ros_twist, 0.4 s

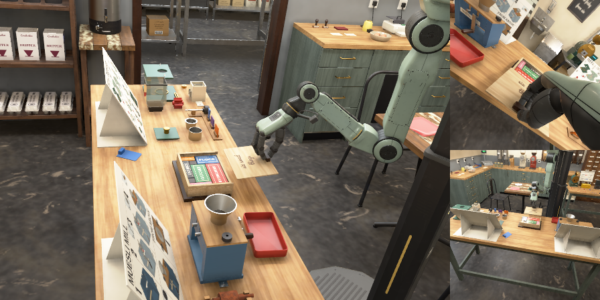R 404 266 106, -1 1 -100, 54 84 0, 8, tips 20 43 148, 30 71 150, 8 70 149, -13 51 68. Base. Camera -303 1425 883, 53 -68 -50, -75 -66 11

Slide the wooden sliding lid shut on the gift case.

twist: {linear: {x: 0.021, y: -0.008, z: -0.048}, angular: {x: 0.00, y: 0.00, z: 0.00}}
gripper: {position: 0.000}
thumb: {thumb_x: 0.000, thumb_y: 0.000, thumb_z: 0.000}
index: {index_x: 0.000, index_y: 0.000, index_z: 0.000}
middle: {middle_x: 0.000, middle_y: 0.000, middle_z: 0.000}
ring: {ring_x: 0.000, ring_y: 0.000, ring_z: 0.000}
cmd_vel: {linear: {x: 0.000, y: 0.000}, angular: {z: 0.000}}
